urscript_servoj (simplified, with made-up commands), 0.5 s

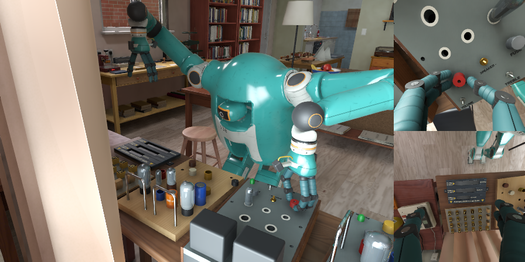R joints 19 128 37 111 133 -98 -46, 363 -299 321, 0 0 -100, 0 100 0, 126, tips 0 -75 146, 12 74 147, -12 74 147. L joints 79 105 -58 122 -83 76 -81, 408 384 79, 2 1 -100, -50 -86 -2, 28, tips 0 23 145, 12 -22 146, -12 -22 147. Torso joints 390. Base. Camera 1058 603 520, -70 -61 -36, -66 75 1
right: servoj([0.3264, 2.2293, 0.6443, 1.9337, 2.3242, -1.7102, -0.8014])
right: rq_move(0)
right: set_thumb([0.000, -0.075, 0.146])
right: set_index([0.012, 0.074, 0.147])
right: set_middle([-0.012, 0.074, 0.147])
left: servoj([1.3732, 1.8374, -1.0210, 2.1316, -1.4424, 1.3314, -1.4061])
left: rq_move(198)
left: set_thumb([0.000, 0.023, 0.145])
left: set_index([0.012, -0.022, 0.146])
left: set_middle([-0.012, -0.022, 0.147])
set_torso([0.390])
set_base([0.000, 0.000, 0.0000])

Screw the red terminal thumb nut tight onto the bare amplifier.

left: servoj([1.3900, 1.8239, -1.0314, 2.1204, -1.4428, 1.3507, -0.3831])
left: set_index([0.012, -0.023, 0.146])
